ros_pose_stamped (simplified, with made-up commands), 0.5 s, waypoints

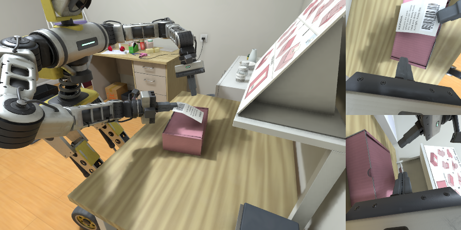R 475 -56 145, 85 52 -9, 10 0 99, 0. L 526 63 153, 26 -25 -93, -96 -6 -26, 0. Base. Camera 647 -630 473, -25 82 -52, 96 29 -1
right_pose: {position: {x: 0.4746, y: -0.0563, z: 0.1447}, orientation: {x: 0.377, y: 0.634, z: 0.598, w: 0.313}}
right_gripper: {position: 0.0001}
left_pose: {position: {x: 0.5257, y: 0.0631, z: 0.1529}, orientation: {x: -0.704, y: 0.686, z: -0.183, w: 0.004}}
left_gripper: {position: 0.0000}
base: {forward: 0.0000, left: 0.0000, turn_left: 0.000}

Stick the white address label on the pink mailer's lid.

right_pose: {position: {x: 0.4760, y: -0.0573, z: 0.1299}, orientation: {x: 0.401, y: 0.649, z: 0.579, w: 0.287}}
right_gripper: {position: 0.0002}
left_pose: {position: {x: 0.5402, y: 0.0317, z: 0.1480}, orientation: {x: -0.704, y: 0.686, z: -0.183, w: 0.004}}
base: {forward: 0.0001, left: 0.0000, turn_left: 0.000}
